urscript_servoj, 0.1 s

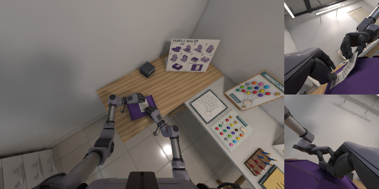R joints -24 -3 102 108 -42 -100, 375 -33 100, 58 63 -52, 54 18 82, 0, tips 15 37 124, 21 51 125, 5 51 125, -11 52 121, -29 49 109. L joints 10 -2 74 87 -79 -95, 453 -8 94, 14 -76 -63, -11 62 -78, 10, tips 14 -33 125, 21 -58 126, 5 -59 126, -12 -58 121, -31 -60 110. Torso joints 569. Base. Head 0 69. Camera 216 0 856, 36 0 -93, 0 -100 0
servoj([-0.4109, -0.0499, 1.7733, 1.8911, -0.7259, -1.7498]) # right
rq_move(255) # right
set_thumb([0.015, 0.037, 0.124]) # right
set_index([0.021, 0.051, 0.125]) # right
set_middle([0.005, 0.051, 0.125]) # right
set_ring([-0.011, 0.052, 0.121]) # right
set_little([-0.029, 0.049, 0.109]) # right
servoj([0.1810, -0.0339, 1.2937, 1.5168, -1.3845, -1.6630]) # left
rq_move(227) # left
set_thumb([0.014, -0.033, 0.125]) # left
set_index([0.021, -0.058, 0.126]) # left
set_middle([0.005, -0.059, 0.126]) # left
set_ring([-0.012, -0.058, 0.121]) # left
set_little([-0.031, -0.060, 0.110]) # left
set_torso([0.569])
set_base([0.000, 0.000, 0.0000])
set_head([0.0010, 1.2000])

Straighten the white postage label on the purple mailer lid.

servoj([-0.4143, -0.0507, 1.7821, 1.8841, -0.7240, -1.7417]) # right
rq_move(244) # right
set_thumb([0.014, 0.034, 0.124]) # right
set_index([0.021, 0.054, 0.125]) # right
set_middle([0.005, 0.055, 0.125]) # right
set_ring([-0.011, 0.056, 0.121]) # right
set_little([-0.030, 0.053, 0.109]) # right
servoj([0.1290, -0.0453, 1.3886, 1.4976, -1.3864, -1.6184]) # left
rq_move(196) # left
set_thumb([0.012, -0.021, 0.127]) # left
set_index([0.021, -0.059, 0.126]) # left
set_middle([0.005, -0.058, 0.125]) # left
set_ring([-0.012, -0.058, 0.122]) # left
set_little([-0.030, -0.060, 0.110]) # left
set_base([0.000, 0.000, 0.0003])
set_head([-0.0005, 1.2000])
